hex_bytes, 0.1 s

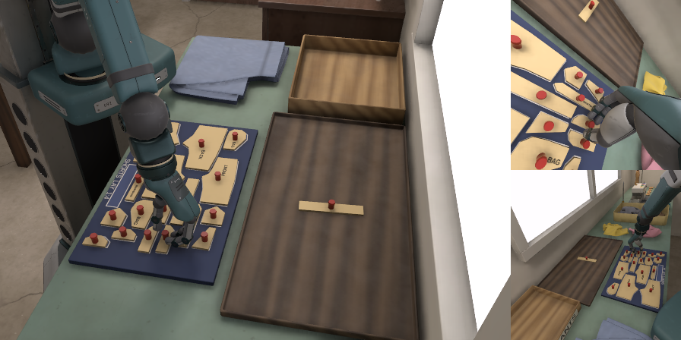R -165 700 604, -42 91 1, 80 38 -45, 18, tips 15 31 124, 24 64 126, 6 63 125. Base. Camera 738, 0 67 74, 100 0 0

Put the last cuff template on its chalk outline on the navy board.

7FC7F77EA800800800CD9800800800800800800800800800800800800
